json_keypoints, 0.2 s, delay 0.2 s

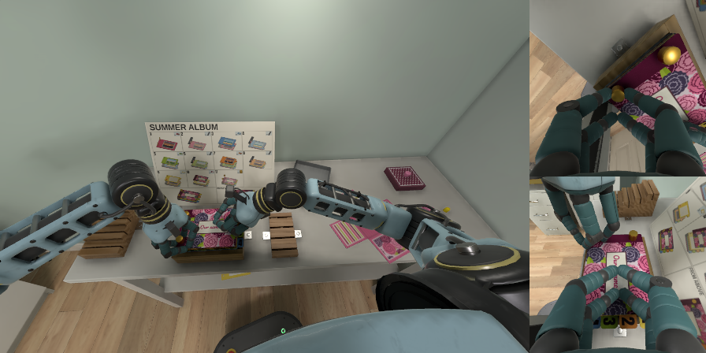R 398 -6 100, 25 73 -64, 95 -32 0, 0, tips 18 -6 130, 19 7 130, -19 8 130, -19 -5 130. L 381 103 90, -8 -5 -100, 51 -86 0, 13, tips 19 15 131, 19 -15 131, -19 -7 128, -19 7 128. Base. Head -20 49. Camera 126 -27 566, 62 -23 -75, -34 -94 0
{"right": {"points": [368.0, -93.3, 176.1, 388.5, -2.6, 99.6, 407.4, -9.1, 99.7], "thumb": [18.2, -6.3, 129.9], "index": [18.6, 6.8, 130.1], "middle": [-18.6, 8.2, 129.8], "ring": [-18.6, -4.9, 129.8]}, "left": {"points": [390.5, 109.5, 209.3, 389.5, 89.1, 89.9, 372.4, 117.6, 89.8], "thumb": [18.8, 14.9, 130.7], "index": [18.6, -14.5, 130.7], "middle": [-18.6, -7.3, 128.0], "ring": [-18.6, 7.2, 128.2]}, "base": [0.0, 0.0, 0.000], "head": [-0.350, 0.850]}

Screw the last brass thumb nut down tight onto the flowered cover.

{"right": {"points": [368.2, -93.0, 175.1, 388.7, -2.4, 98.4, 407.6, -8.9, 98.5], "thumb": [18.1, -5.0, 129.5], "index": [18.6, 3.3, 128.9], "middle": [-18.6, 5.7, 129.0], "ring": [-18.6, -2.0, 129.1]}, "left": {"points": [390.7, 114.7, 209.5, 376.4, 112.0, 89.9, 386.6, 129.2, 90.0], "thumb": [18.8, 9.8, 129.1], "index": [18.6, -5.8, 127.6], "middle": [-18.6, -6.2, 128.2], "ring": [-18.6, 6.1, 127.7]}, "base": [0.1, 0.0, 0.000]}
